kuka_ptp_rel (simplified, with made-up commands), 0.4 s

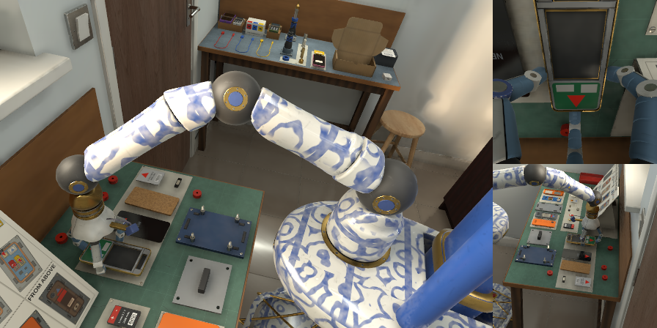R joints -4 65 33 68 -36 57 -29, 607 214 33, 0 1 -100, 35 94 1, 76, tips 0 -46 146, 42 25 146, -38 22 146. Torso joints 543. Base. Camera 213 526 737, 18 -72 -66, -93 -35 13

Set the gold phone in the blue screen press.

PTP_REL {A1 0.70, A2 -2.19, A3 0.25, A4 2.08, A5 0.29, A6 -0.26, A7 0.28}
GRIP(61.8)
SET_index({index_x 0.3, index_y -1.5, index_z -1.0})
